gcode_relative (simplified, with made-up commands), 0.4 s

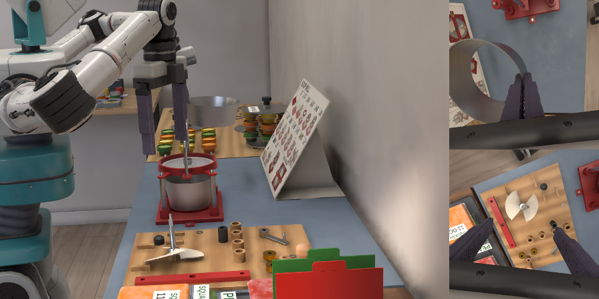R 326 -339 268, 0 0 -100, 66 75 0, 110. L 470 197 230, 20 -4 -98, -95 21 -21, 3. Base. Camera 150 -1562 571, 23 94 -26, 97 -25 -4

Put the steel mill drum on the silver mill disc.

T2 G91 G1 X-43.6 Y-79.1 Z47.5 A0.0 B0.0 C0.0 S0.3
